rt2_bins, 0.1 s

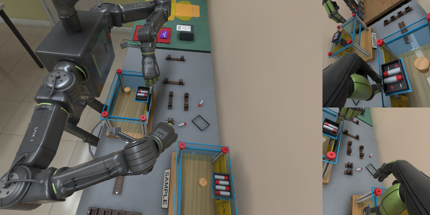R 393 -326 310, 3 9 -100, 42 90 9, 64, tips 15 7 124, 23 86 125, 7 86 125, -10 40 66, -21 39 60. L 295 -20 252, -2 0 -100, -29 96 1, 0, tips 15 -42 124, 17 -53 125, 7 -43 68, -10 -41 60, -22 -41 55. Base. Camera 411 -567 892, -4 55 -83, 99 12 3

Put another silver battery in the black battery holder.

0 128 128 128 128 128 128 84 128 128 128 128 128 128 128 128 128 128 128 128 128 128 128 128 128 128 128 128 128 255 128 128 128 128 128 128 128 128 128 128 128 128 128 128 128 128 127 129
